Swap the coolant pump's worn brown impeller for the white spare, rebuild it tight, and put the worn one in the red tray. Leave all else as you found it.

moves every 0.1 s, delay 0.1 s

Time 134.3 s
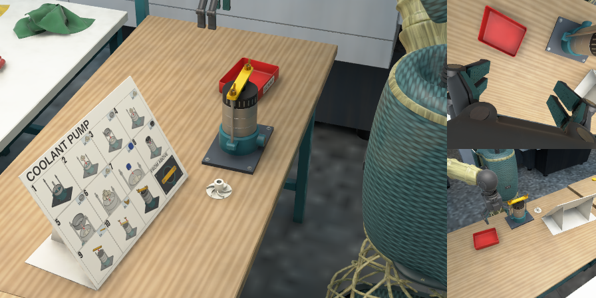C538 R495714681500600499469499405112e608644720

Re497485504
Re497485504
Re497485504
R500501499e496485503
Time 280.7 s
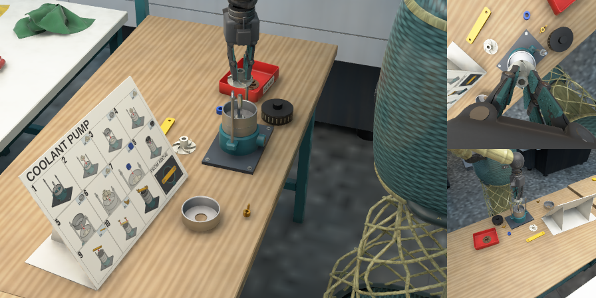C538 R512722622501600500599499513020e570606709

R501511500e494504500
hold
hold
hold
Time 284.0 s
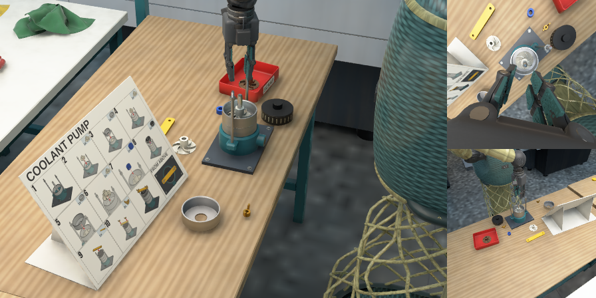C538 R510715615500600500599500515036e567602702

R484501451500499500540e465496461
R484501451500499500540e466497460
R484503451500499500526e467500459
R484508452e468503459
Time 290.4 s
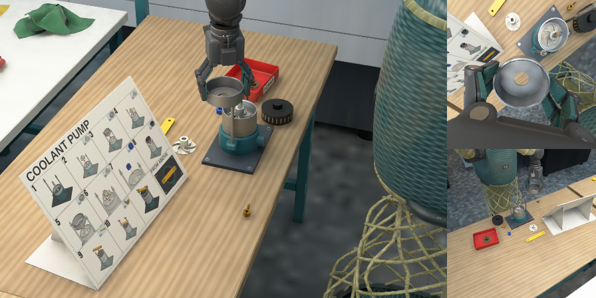C538 R504713597500600500598500520089e559601693

R517500551e535505541
R515504547e532507537
R513508538e525509529
R508523524e508512516
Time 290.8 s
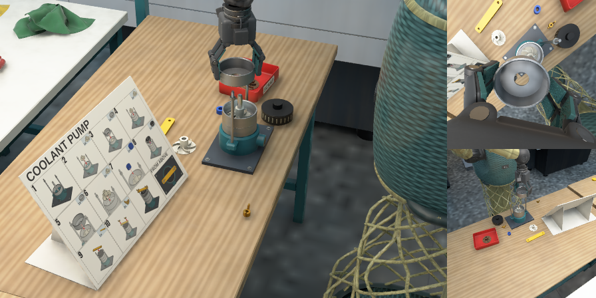C538 R511714618500600499598500520089e572604709

R503537511e490514504
R500547502e478517497
R500548500e475518495
R501539500e479515495
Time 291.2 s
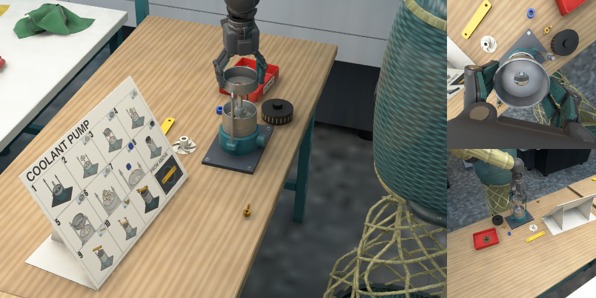C538 R512731622501600500598499520089e565612709

R501526500e487511497
R501513500
R500503499
hold
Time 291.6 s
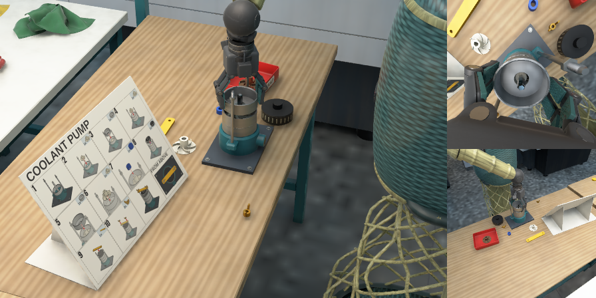C538 R512741622500600500598500520089e561615708

hold
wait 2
R500503500
R500507500
R500508500
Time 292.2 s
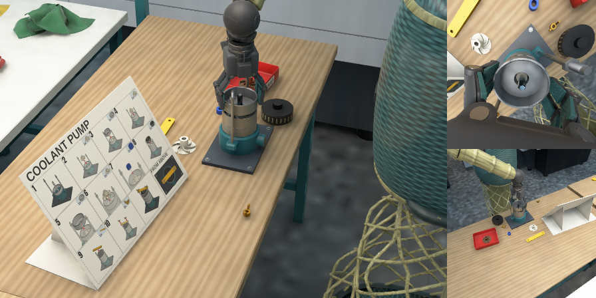C538 R512742622500600500598500520089e561615708

R500507500
R501504500
hold
hold
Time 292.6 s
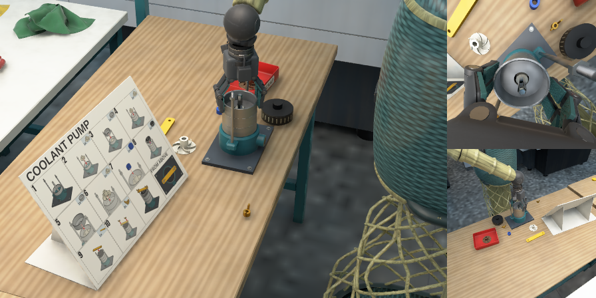C538 R512744622500600500598500520089e560615707

R500504500500500500522
hold
hold
hold
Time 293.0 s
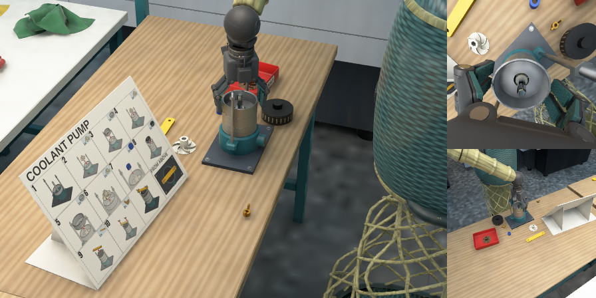C538 R512745622500600500598500520112e559616707

R501497499
R500487500
R500474500e514490505
R500460499e521485507
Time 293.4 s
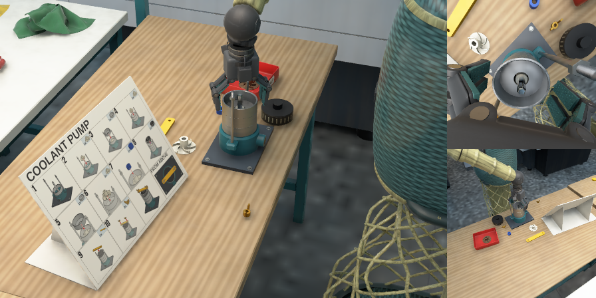C538 R512741622500600500598500520111e563613708

R500451499e525481506
R497450499e523482504
R492457499
R477473499
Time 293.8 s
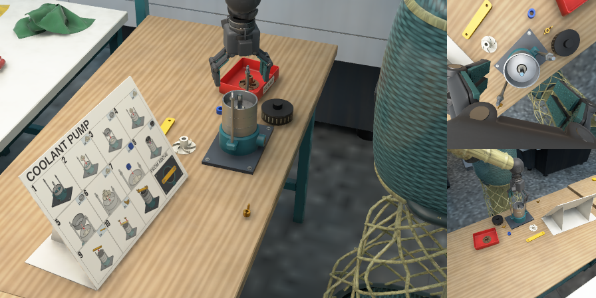C538 R511721622499600500598501520111e572606710

R462487498500500499460
R451496497500500499460e474509486
R447502497500500500460e470513485
R448511498500500501460e468515484
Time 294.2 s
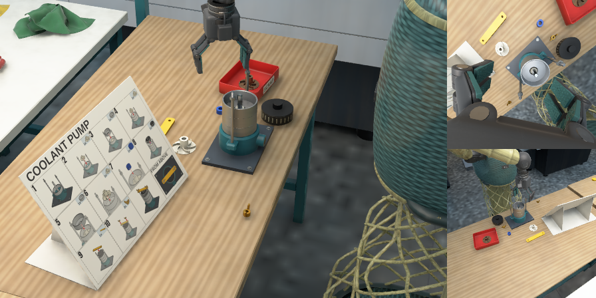C538 R494715621501600500598499521080e563608704

R453520498500500501466e467518483
R465534498e469522486
R477546498501499501500e473525490
R489553500e477525493
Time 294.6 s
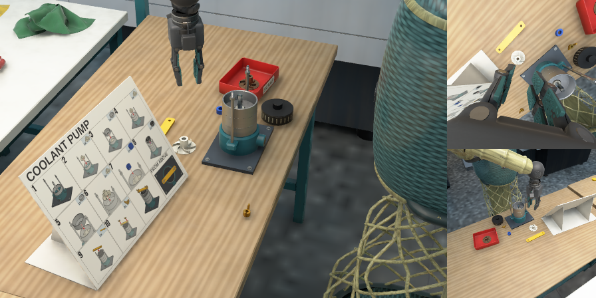C538 R476726621501600500598499521036e550618699

R498555500e480525495
R501553500e482524496
R501552500e483524496
R501541500
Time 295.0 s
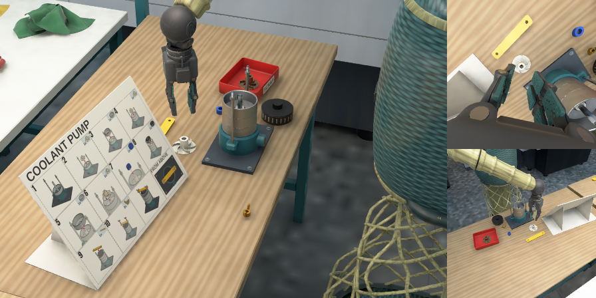C538 R475749620501600500598499521036e541629696

R501528500
R501513500
hold
hold
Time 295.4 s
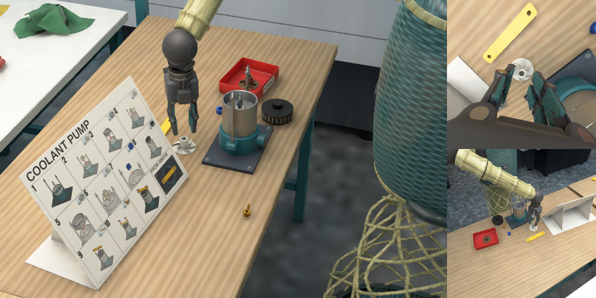C538 R475760621500600500598500521036e538632695

hold
hold
R500510499
R501520499500499500500
R501524500e493516500
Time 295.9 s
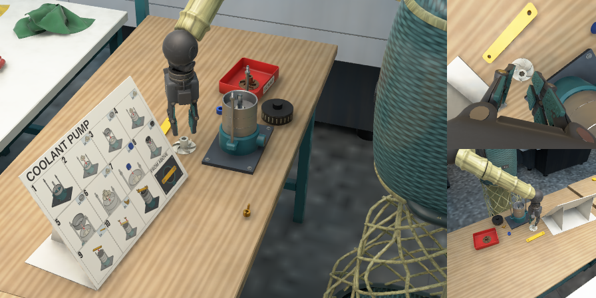C538 R475762620500600500598500521036e537634694

R500521500
R501515500
R500507500
R500503500
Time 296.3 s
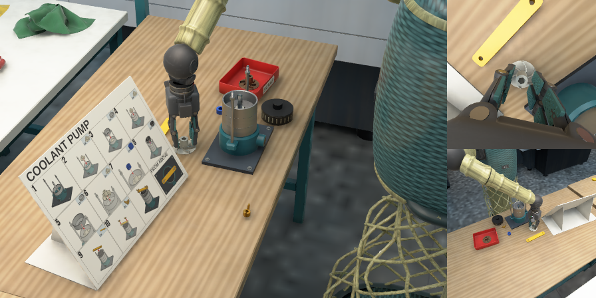C538 R475770621500600500598500522036e535638694

hold
hold
R500499499500500500464
hold
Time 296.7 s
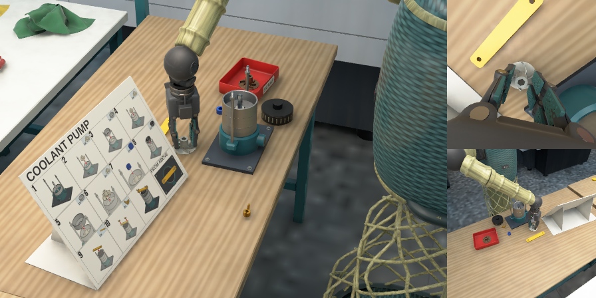C538 R475771621500600500598500522035e535639694

hold
hold
hold
hold
R500489500
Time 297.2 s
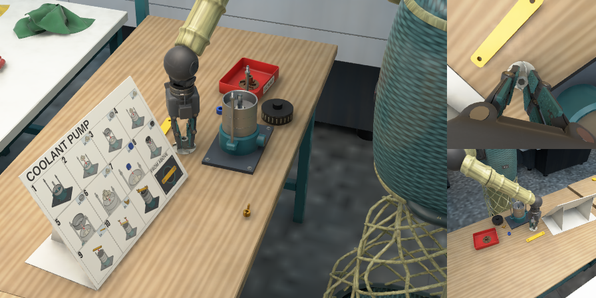C538 R475771621500600500598500522020e535638694

R500476500
R500462499e513481507
R501454499e516478508
R500449500500501500500e518475507
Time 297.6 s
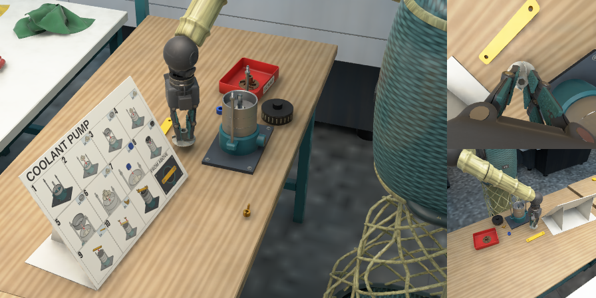C538 R475759620500600500598500522020e540630696

R499449500
R499449500500501499500
R500449499500501499500e518477504
R502449499500501499500e519479505
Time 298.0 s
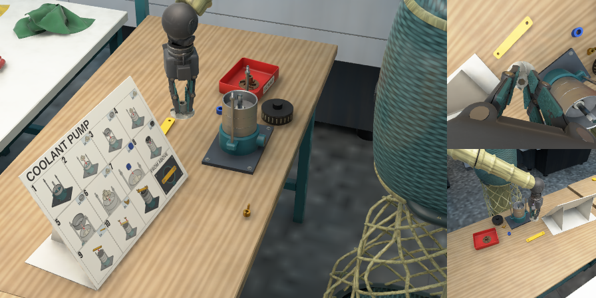C538 R475736621500600500598500521020e548619698

R506451500500501499500e520478505
R516455500500502500500e524478508
R528462500
R540474502
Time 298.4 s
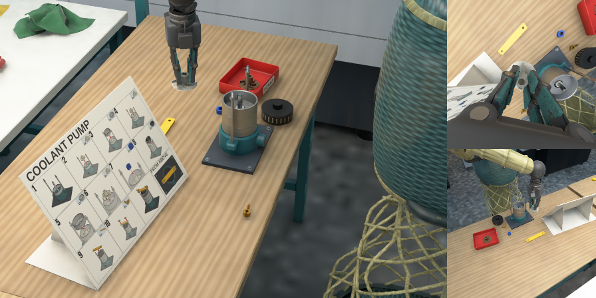C538 R480716621499600500598501519020e559609701

R547487502500501499500e529486515
R550496502e529490517
R549500502500501499500e527492515
R543505501e521495512
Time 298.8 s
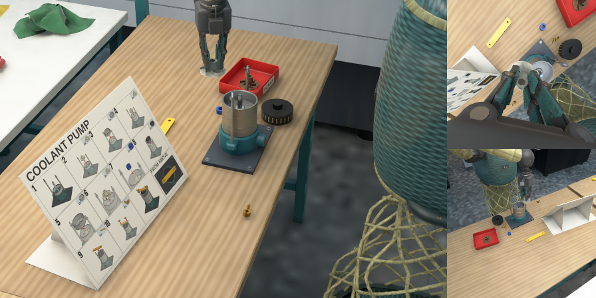C538 R500711622499600500598501518020e572604708

R533511500500501499500e512499509
R518525500
R506535500
R501533500
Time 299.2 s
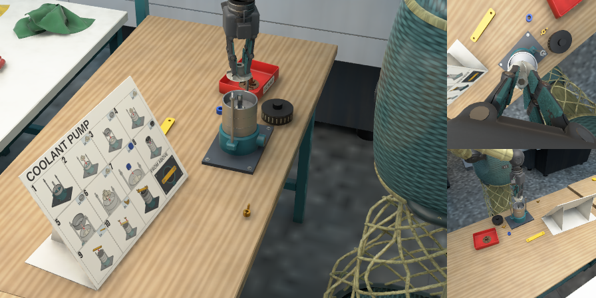C538 R512718622500600500599500517020e572605709

R501523500
R501511500e495507502
Re498505503
hold
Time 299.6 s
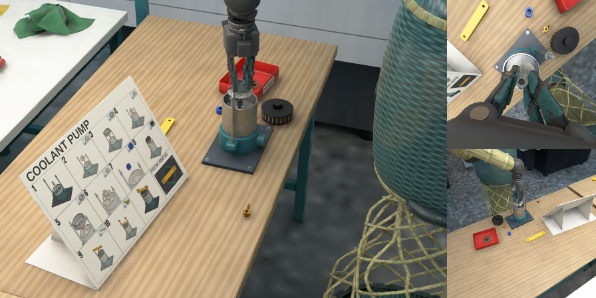C538 R512727622500600500599500517020e569608709

R500500499
hold
R500501499500497500500
R500502500499494500500
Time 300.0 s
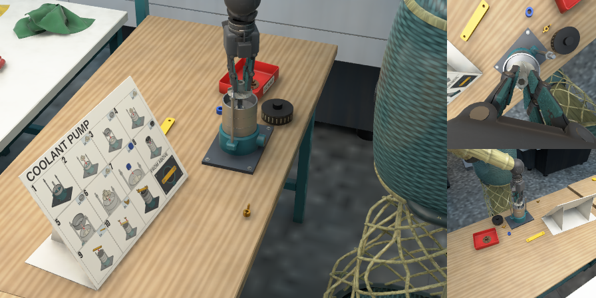C538 R512727622500600500599500517020e568608709

R500506500
R501509500500498500500
R500513499
R500515499
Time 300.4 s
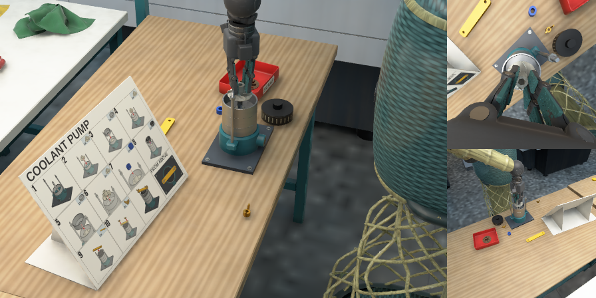C538 R512730622500600500597500523020e567610709

R500517499
R500517499e491509499
R500514500e493509500
R500510500
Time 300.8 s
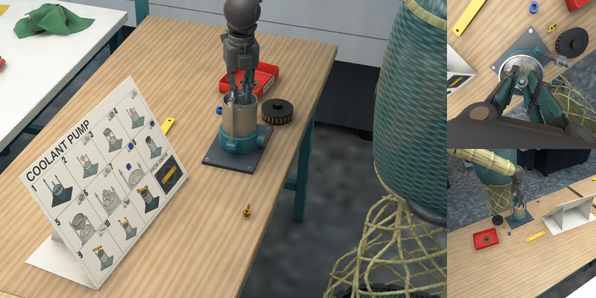C538 R512737622500600500597500523020e563613708

R500505499
R500502499
hold
hold
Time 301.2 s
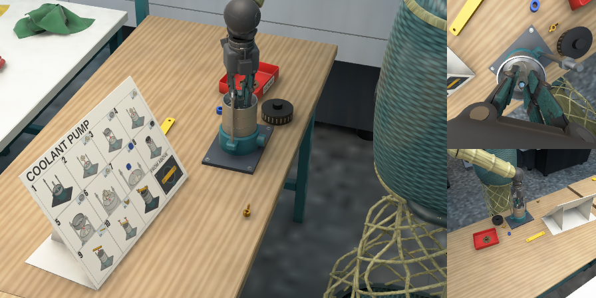C538 R512739622500600500597500523020e562613708

R500502500500500500511
hold
hold
hold
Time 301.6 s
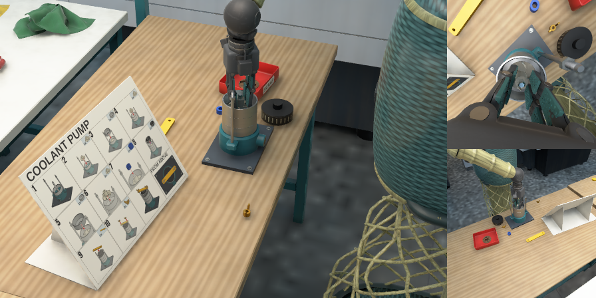C538 R512740622500600500597500523031e562614708

R500493499
R500482499
R500470499e516489505
R500459500e521487507
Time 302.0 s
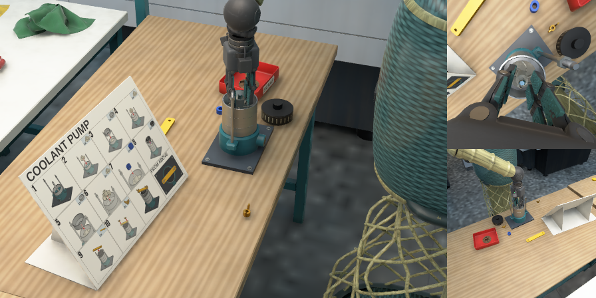C538 R512734622500600500597500523031e566611709

R499456503
R498462507
R494475517500500499508
R489488532e521508521
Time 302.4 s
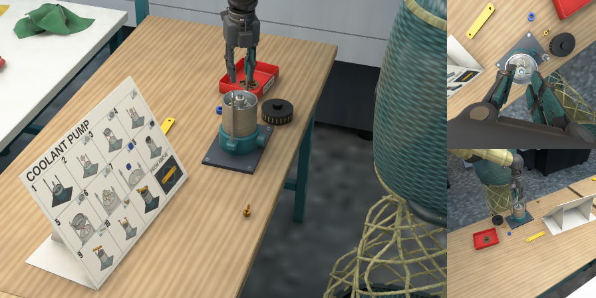C538 R511717624500600500597500523031e576605712

R486497544500501500500e521515525
R486500548500501500500e521515524
R486502547e519515521
R486507545e516516519
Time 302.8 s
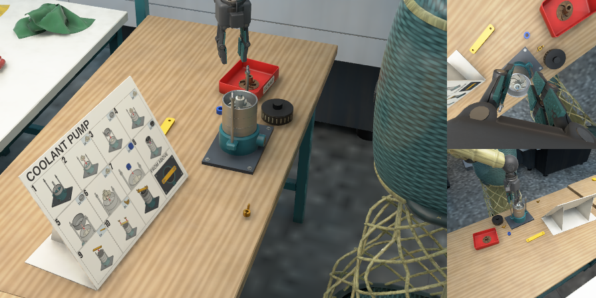C538 R505715643500600499598500522039e585612723

R486517542e509517516
R489530535501501500500e501519512
R492541524e493520508
R496548513e486520504
